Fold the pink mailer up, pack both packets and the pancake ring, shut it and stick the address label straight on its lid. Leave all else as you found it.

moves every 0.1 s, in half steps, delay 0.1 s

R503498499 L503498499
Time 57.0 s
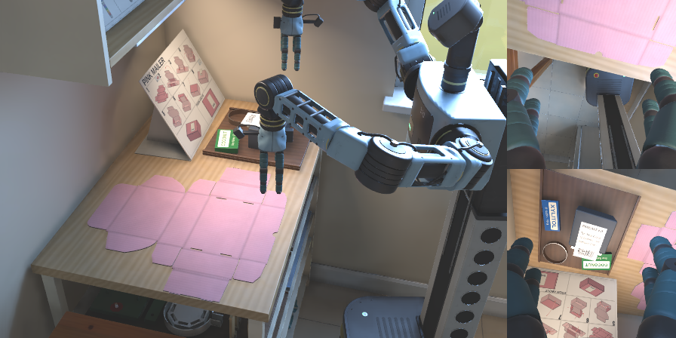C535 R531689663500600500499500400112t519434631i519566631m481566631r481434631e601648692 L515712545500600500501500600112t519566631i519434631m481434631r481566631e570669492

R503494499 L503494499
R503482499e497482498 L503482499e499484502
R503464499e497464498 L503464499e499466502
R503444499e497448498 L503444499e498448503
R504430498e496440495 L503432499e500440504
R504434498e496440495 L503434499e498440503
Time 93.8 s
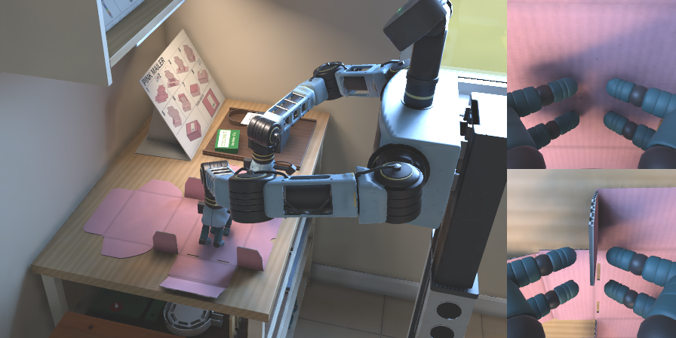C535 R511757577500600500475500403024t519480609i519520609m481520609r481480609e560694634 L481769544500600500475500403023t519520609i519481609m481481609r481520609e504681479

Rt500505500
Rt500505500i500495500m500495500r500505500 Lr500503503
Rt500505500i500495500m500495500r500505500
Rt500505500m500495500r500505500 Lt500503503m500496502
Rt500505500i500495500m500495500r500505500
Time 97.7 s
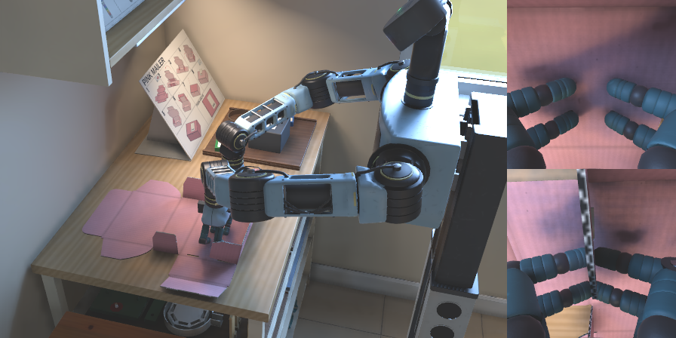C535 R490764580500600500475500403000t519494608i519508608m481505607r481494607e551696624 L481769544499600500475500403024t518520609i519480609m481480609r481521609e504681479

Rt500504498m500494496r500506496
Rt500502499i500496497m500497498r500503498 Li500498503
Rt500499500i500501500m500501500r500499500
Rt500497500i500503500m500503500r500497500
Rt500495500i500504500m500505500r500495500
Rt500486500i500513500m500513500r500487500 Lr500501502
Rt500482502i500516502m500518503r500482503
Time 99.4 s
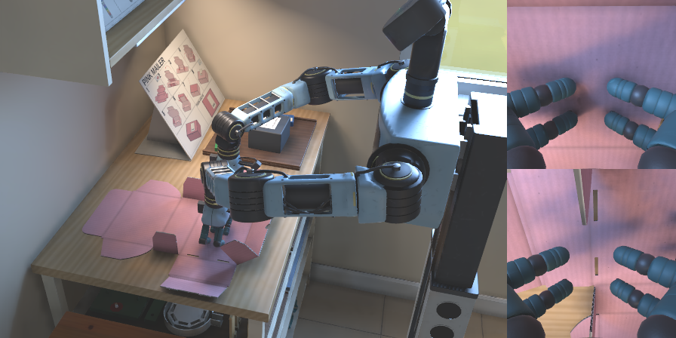C535 R485756583500600500475500403036t519474610i519526610m481526610r481474610e549692624 L481769544500600500476500403025t519520609i519479609m481479609r481520609e504681479

R420488525
R414502523 Lm500500502
R415508522 Li500499502m500500501
R422510519
R443508515
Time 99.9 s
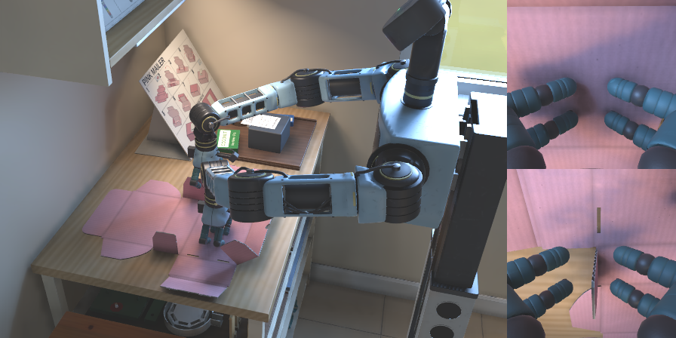C535 R469755587501600499475500403036t519474610i519526610m481526610r481474610e541690611 L481769545500600500476500403025t519521609i519480609m481479609r481521609e504681479

Lt500504504
hold
R494502501 Lt499504504r500499501
hold
hold
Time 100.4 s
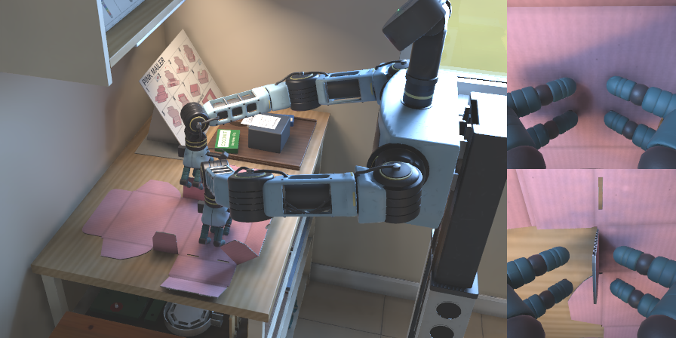C535 R465756589500600500475500403036t519474610i519526610m481526610r481474610e539689607 L481769544500600500476500403025t519520609i519480610m481479609r481520610e504681479

Lm500501501
Lm500501500
hold
Li500500501
R501500498
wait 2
Rt500502503i500497503m500497503r500503503 Lt500504503
R501500498t500508508i500494504m500494504r500506504
Rt500508508i500494504m500494504r500506504 Lr500500501
Rt500504508i500494504m500494504r500506504 Lr500500501
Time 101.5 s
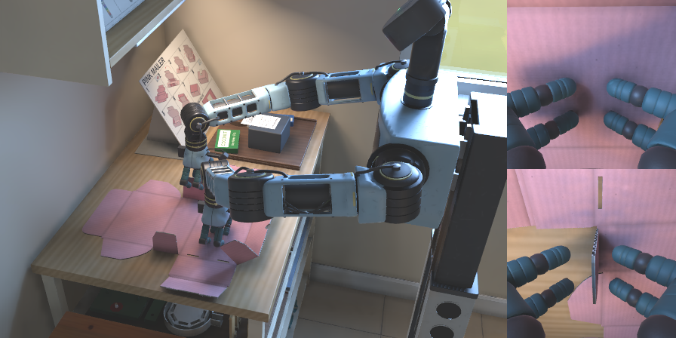C535 R465756589500600500475500403032t519476614i519524613m481524613r481476613e539689607 L481769544500600500475500403024t518520609i519480609m481480609r481520609e504681479

Rt500496508i500494503m500493503r500507503 Lr500501500
Rt500492508i500496504m500492502r500508502
Rt500489507i500499504m500491500r500509500
Rt500488506i500502504m500490498r500510498
Rt500490504i500504504m500489497r500511497 Lr500500501
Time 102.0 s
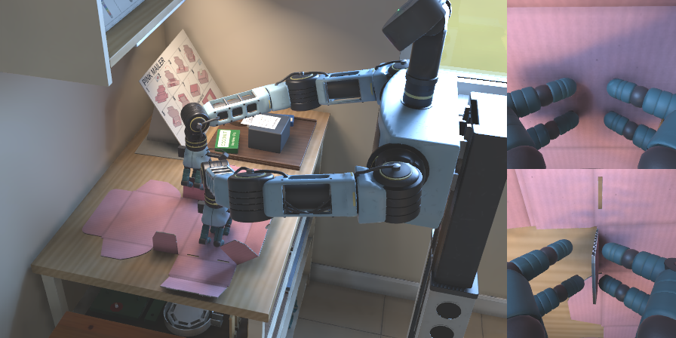C535 R465756589500600500475500403030t519471628i519518619m481512616r481487616e539689607 L481769544500600500475500403024t518520609i519480609m481480609r481520609e504681479

Ri500504504m500490497r500510497
Ri500505504m500490496r500510496 Li500500502
Ri500505504m500489496r500511496
Ri500505504m500490495r500511495
Ri500505503
